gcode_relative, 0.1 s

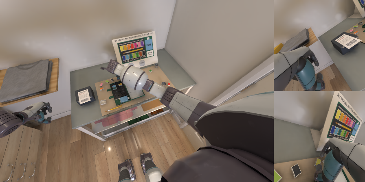R 756 -74 27, 0 0 -100, 83 -55 0, 17, tips 24 32 133, 25 84 135, 9 54 93. L 483 441 112, -1 0 -100, -100 -8 1, 17, tips 24 -32 133, 26 -84 135, 8 -54 93. Camera 100 -21 733, 53 -17 -83, -31 -95 0

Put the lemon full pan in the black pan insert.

T1 G91 G1 X0.5 Y-0.1 Z-3.5 A0.0 B0.0 C-0.3 S17.0
T2 G91 G1 X0.0 Y0.0 Z0.0 A0.0 B0.0 C0.0 S17.2
